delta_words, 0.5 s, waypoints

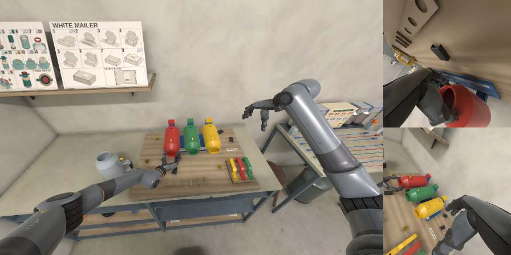R 295 386 480, -1 100 0, -49 0 87, 88, tips 17 -6 124, 28 99 125, 6 99 125, -17 99 122. L -135 688 520, -5 -9 100, -84 -54 -9, 59, tips 17 -10 124, 27 -83 125, 6 -88 125, -16 -80 121. Base. Head -5 41. Camera 794, 0 66 75, 100 0 0

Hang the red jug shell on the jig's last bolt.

R right 0 open 1t500500500i500500500m500500500r500500500 L right 0 tipaway 0 open 2t500502500i500498500m500498500r500498500 B500500500 E500500
